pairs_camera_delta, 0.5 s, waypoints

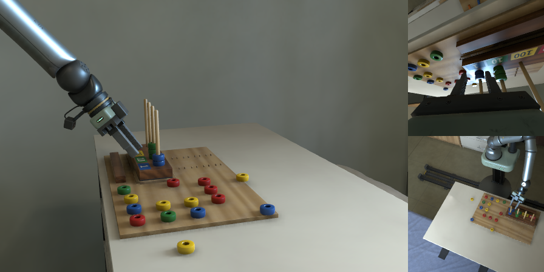R -169 31 1079, 61 77 18, 2 -25 97, 42. Base. Camera 371, -2 -97 -24

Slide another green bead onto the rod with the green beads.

position x=-11 y=+57 z=-84 rotation rx=+0.1 ry=+26.4 rz=+6.4 | base forward=+0 left=+0 turn_left=+0.0
